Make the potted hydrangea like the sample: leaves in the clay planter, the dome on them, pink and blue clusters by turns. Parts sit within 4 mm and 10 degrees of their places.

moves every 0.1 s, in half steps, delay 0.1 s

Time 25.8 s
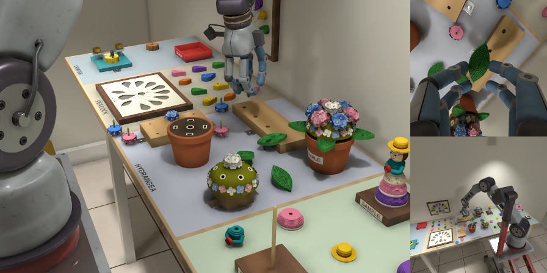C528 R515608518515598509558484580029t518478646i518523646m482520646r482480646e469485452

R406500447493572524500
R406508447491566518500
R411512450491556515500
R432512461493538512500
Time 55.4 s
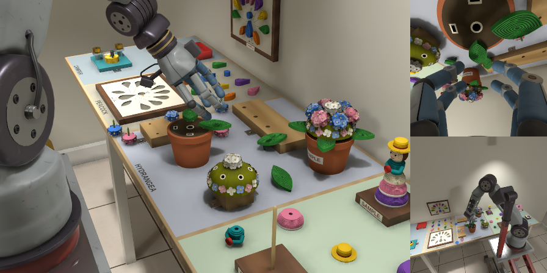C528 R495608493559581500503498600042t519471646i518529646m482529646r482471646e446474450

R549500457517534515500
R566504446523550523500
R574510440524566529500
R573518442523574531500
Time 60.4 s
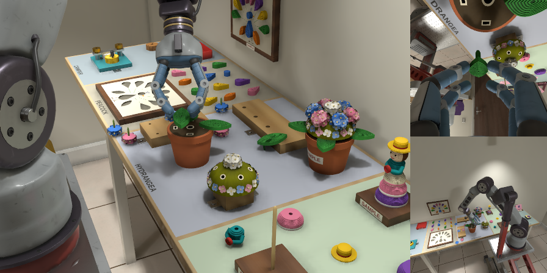C528 R480604477500579439600500501026t519479647i518521647m482520646r482479646e456484457

R509514515
hold
hold
hold
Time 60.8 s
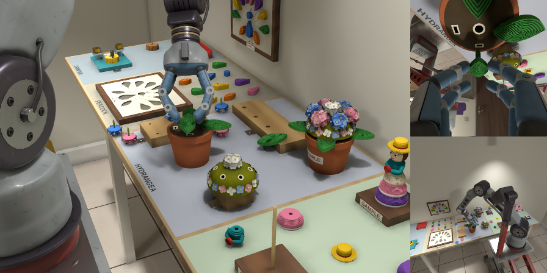C528 R482608482499579438600500499026t519479647i518521647m482520646r482479646e458489461

hold
R501504503497500498500
R501508505495500497500
R502510504493498496500
R502508501
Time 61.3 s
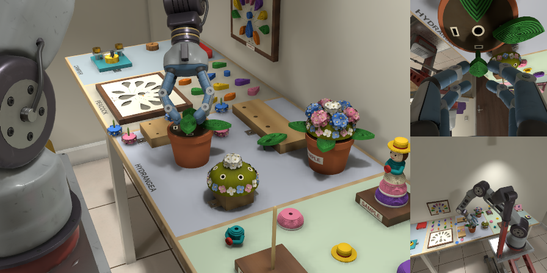C528 R483609482500577437600499499026t519479647i518521647m482520646r482479646e458491463

R499510497497500501500
R500510493
R500510496
R501506498
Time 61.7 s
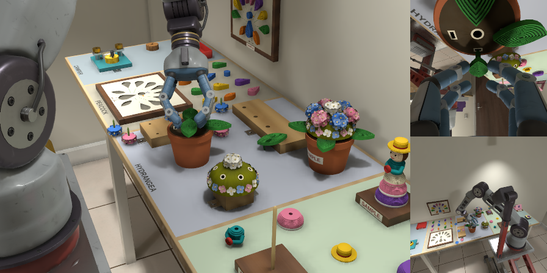C528 R483611481501576435600498500026t519479647i518521647m482520646r482479646e459493464

hold
hold
hold
R500506500
R499512502
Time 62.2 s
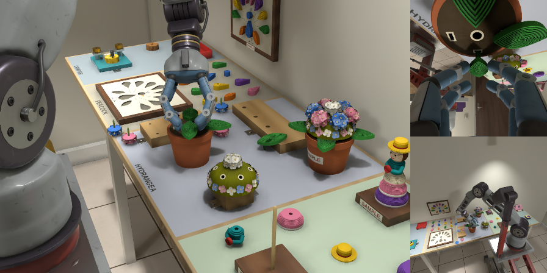C528 R483612481501576435600498500026t519479647i518521647m482520646r482479646e459493464

R499516502
R500514500
R500508500
R500502500
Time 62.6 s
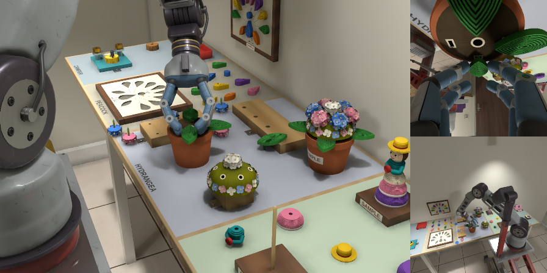C528 R483615481501576435600498500026t519479647i518521647m482520646r482479646e459495466

hold
hold
hold
hold
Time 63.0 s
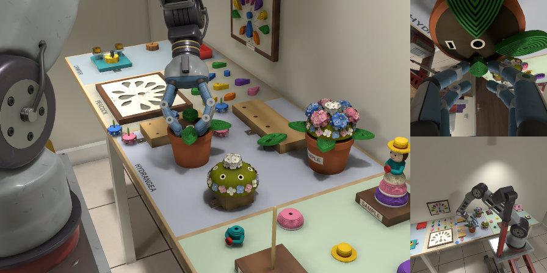C528 R483615481501576435600498500026t519479647i518521647m482520646r482479646e459495466

hold
hold
Ri500499500
Rt500501500i500499500
Rt500499500i500501500m500501500r500499500
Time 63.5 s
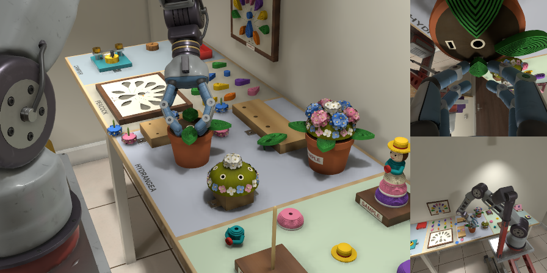C528 R483615481501576435600498500026t519479647i518522647m482520646r482479646e459495466

hold
Rt500498500i500502500m500502500r500498500
Rt500498500i500502500m500502500r500498500
Rt500494500i500505500m500506500r500495500
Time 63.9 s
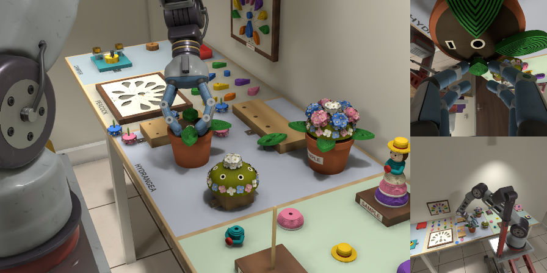C528 R483615481501576435600498500029t519478647i518523647m482521646r482478646e459495466

Rt500495500m500505500
hold
hold
hold
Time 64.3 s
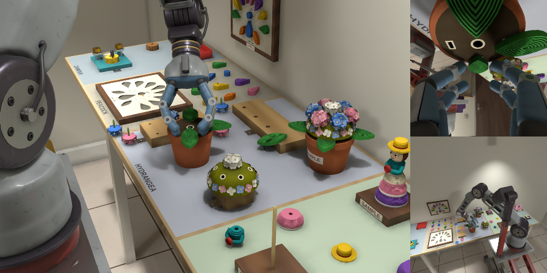C528 R483615481501576435600498500039t519472647i518527647m482527646r482473646e459495466

hold
R500498500
R501494503
R500480507501500498500
R499462513501502498500
R514452523508514491500
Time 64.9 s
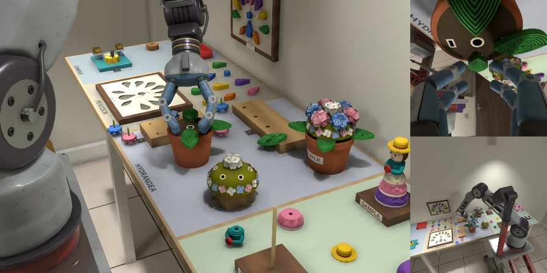C528 R483613482502576435600498500039t519472647i518528647m482527646r482473646e459494465

R544454532518534478500
R567470532526552469500
R577494528530564467500
R578512526533570469500
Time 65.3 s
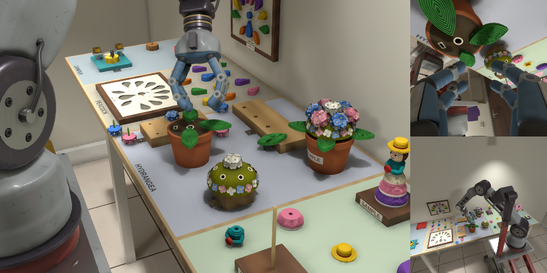C528 R491604488499583445596485476039t519472647i518528647m482527646r482473646e462489459

R574524524534572471500
R571532522531574477500
R566538522529576483500
R564548522529574487500
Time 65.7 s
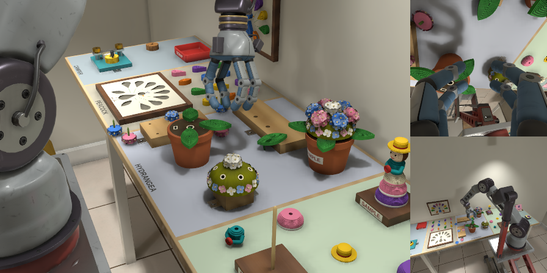C528 R507609494494595468564480426039t519472647i518528647m482527646r482473646e472488454

R559556522524570491500
R549552516519554495500
R533540511513534498500
R516524508507518500500
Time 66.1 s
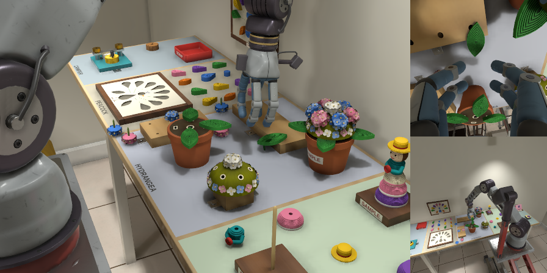C528 R520620499489599490519492402039t519472647i518528647m482527646r482473646e482494452

hold
R500500500501500498500
R500500500
hold
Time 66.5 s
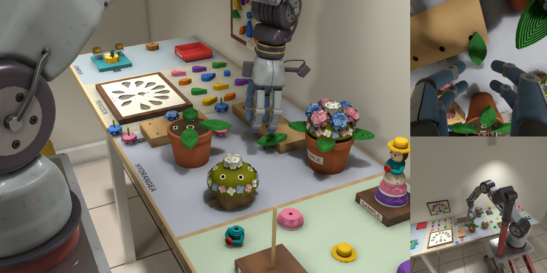C528 R522623500489599494511495401039t519472647i518528647m482527646r482473646e484496452

R500506500i500501499m500502500r500498500
R498516499503500499500
R498530496504498500500
R498540496504498500500
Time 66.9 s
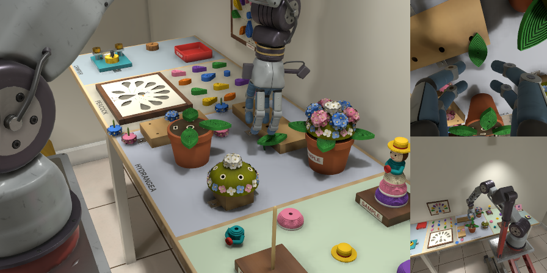C528 R522625500489599495511496401039t519472647i518528646m482528646r482472646e484497452

R498542499503500499500
R497530501503500499500
R498516499
hold
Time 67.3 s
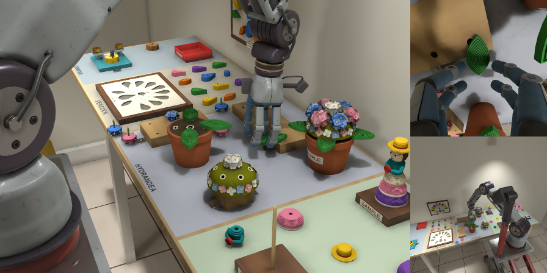C528 R521633500489599497512499401040t519472647i518528646m482529646r482471646e486501454

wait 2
Rt500504499i500497500m500497500r500503500
Rt500506499i500496500m500496500r500505500
Rt500506500i500496500
Ri500496500m500496500r500505500
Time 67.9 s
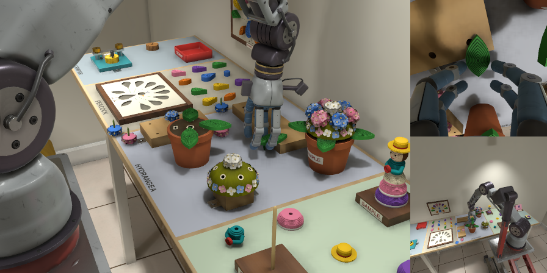C528 R521633500489599498512499401035t519475646i518527646m482527646r482473646e487501454

Ri500496500m500496500r500504500
Rt500503499i500496499m500496499r500504499
R500498500i500496499m500497499r500503499
R500492500t500505498i500495499m500496499r500504499
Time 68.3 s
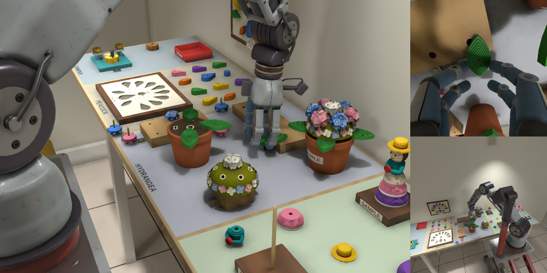C528 R521633500489599498512499401029t519478647i518524646m482522646r482479646e487501454

R497480501501490498500t500504499
R497462501502474497500i500495499
R490448501505452496500
R484442500509430494500
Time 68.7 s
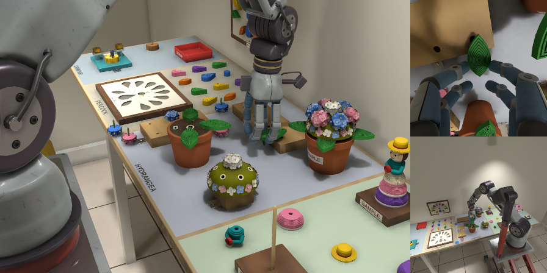C528 R521629500491600497521499402027t519480646i518523646m482519645r482482645e485497452

R477444500508414491500
R472450499506408490500
R471456501503408490500
R471462498502408489500
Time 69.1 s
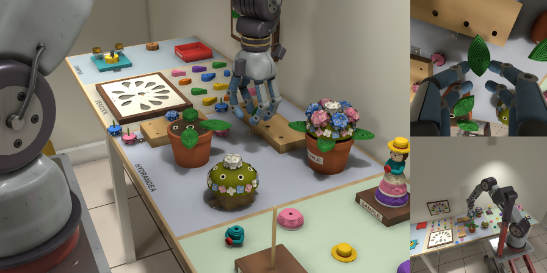C528 R516617500498600500573501431027t519480646i518523646m482518645r482482645e477487448

R467466501500406488500i500497499m500501500r500499500
R465468500497406489500t500502500m500501501
R465472500496408488500m500502501
R463476499494408487500i500498500
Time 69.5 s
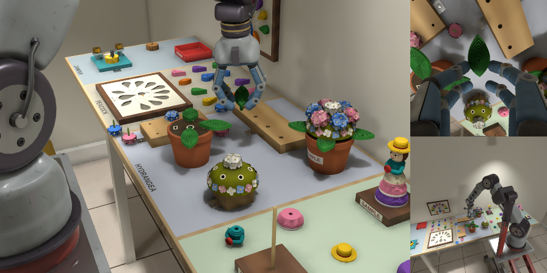C528 R510609500507600501600493494026t519480646i518522646m482519645r482482645e468478445

R458478500491408488500t500501499r500499500
R455482501488408488500i500499500m500501500r500499501
R452488499487408487500t500501500r500498501
R449492499487408487500
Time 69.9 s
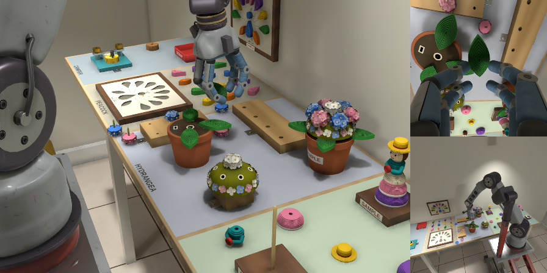C528 R501604500516599503579486560026t519480646i518523646m482520646r482481646e460473443

R444500499485412486500t500503499i500496499m500498499r500502499
R441506501485418486500t500502499i500497499m500499499r500501499
R448510501486432489500m500499500r500501500
R462510500490454494500
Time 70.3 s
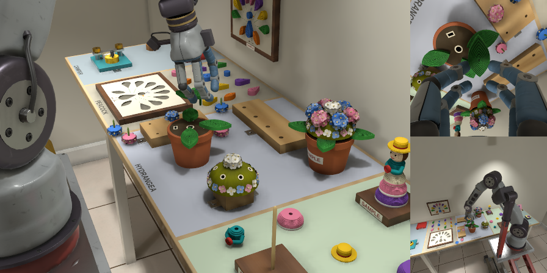C528 R489604500524597505523490597026t519481646i518522646m482520645r482481646e451470442

R477508500493474496500t500502500
R491504499r500501500
R498502499
Ri500498500m500501500r500499500
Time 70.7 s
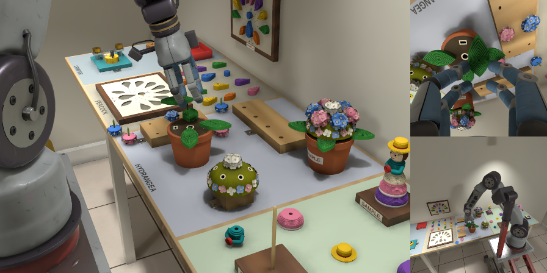C528 R484606500527596505499495600026t519480647i518522646m482520646r482481646e448469444

Rr500499500
R495502497t500501499
R487504487
R479508480499502502500t500501500
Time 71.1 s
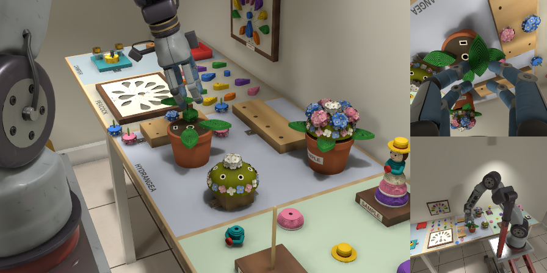C528 R483606500526596505500495600026t519481647i518522647m482520646r482481646e448469444

R473514474500502504500
R473518474497502505500
R480520479498502503500i500499500
R488520488499502502500
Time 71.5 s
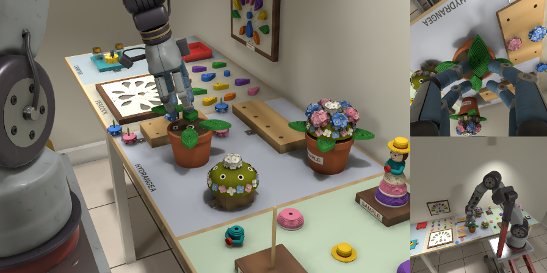C528 R478608495524597504501495600026t519480647i518522646m482521646r482480646e446469443

R496514495
R500512500
R504510500
R506508501
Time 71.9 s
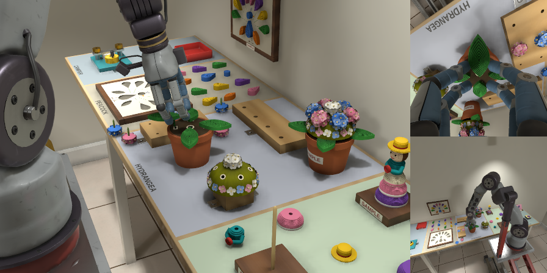C528 R476612493524597503502496600026t519480647i518523647m482521646r482480646e447470445

R504508500
hold
R500502500
hold
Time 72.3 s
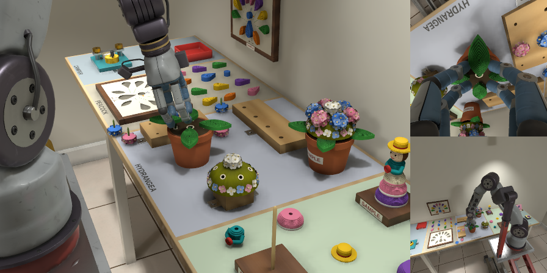C528 R477614494523597503502496600026t519480647i518523647m482521646r482480646e447471446

hold
R500504500
R498510499
R498512499
